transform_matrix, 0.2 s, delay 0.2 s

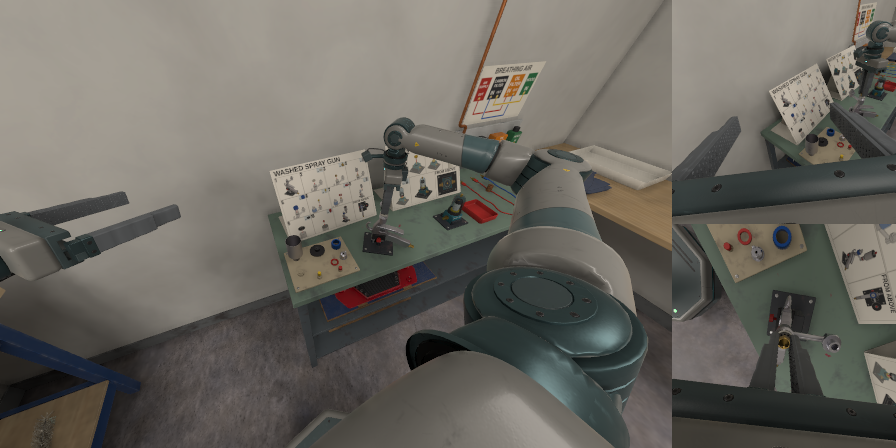R 506 -552 193, 0 1 -100, 70 -71 -1, 15. L 582 36 435, 50 -82 -28, -84 -53 6, 128. Camera 122 -51 687, 58 -44 -68, -60 -80 0
right matrix: 0.713 0.701 -0.005 0.506 0.701 -0.713 0.011 -0.552 0.004 -0.011 -1.000 0.193; gripper: 0.015
left matrix: 0.195 -0.844 0.499 0.582 -0.209 -0.533 -0.820 0.036 0.958 0.056 -0.280 0.435; gripper: 0.128

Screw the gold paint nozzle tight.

right matrix: 0.956 -0.294 -0.009 0.505 -0.294 -0.956 0.004 -0.553 -0.010 -0.001 -1.000 0.192; gripper: 0.000
left matrix: 0.194 -0.844 0.500 0.582 -0.208 -0.533 -0.820 0.036 0.959 0.055 -0.279 0.435
